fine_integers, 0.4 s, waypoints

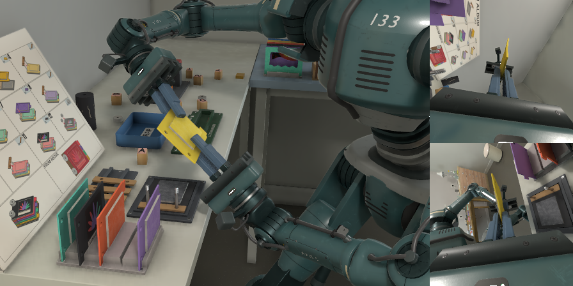R 391 -154 177, -13 84 -53, 51 -40 -76, 7. L 381 -96 138, 44 -64 62, -52 38 76, 7. Base. Camera 753 637 517, -45 -79 -42, -87 48 2
39067,-15376,17694,-20344,-6394,-1761,689,38083,-9629,13806,9034,1791,7622,719,0,0,0

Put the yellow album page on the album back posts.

39064,-15377,17692,-20344,-6387,-1757,2394,38087,-9629,13797,9041,1788,7633,0,-8,0,2
